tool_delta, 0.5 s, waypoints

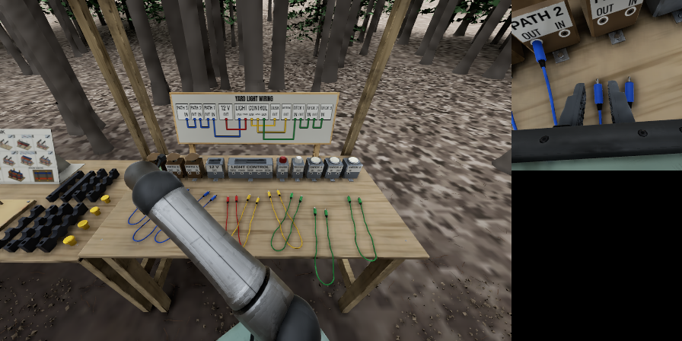R -396 605 654, 15 79 59, 97 0 -25, 26. Head -33 39. Camera 666, 0 63 78, 100 0 0

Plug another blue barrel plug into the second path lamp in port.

R473500536 E499500
